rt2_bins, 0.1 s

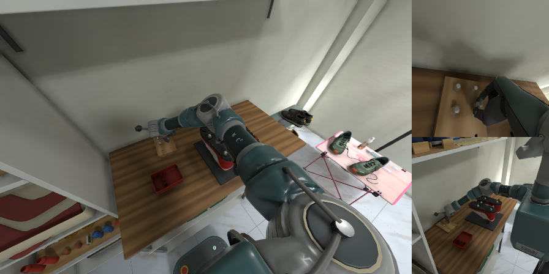R 700 -113 37, 0 0 -100, 82 -58 0, 5, tips 15 32 124, 16 58 126, 6 45 63, -10 43 56, -22 42 51. Base. Head -30 49. Camera 122 -41 676, 57 -33 -76, -50 -87 0

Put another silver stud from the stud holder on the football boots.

0 126 126 142 128 129 132 255 128 128 128 128 128 128 128 128 128 128 128 128 128 128 128 128 128 128 128 128
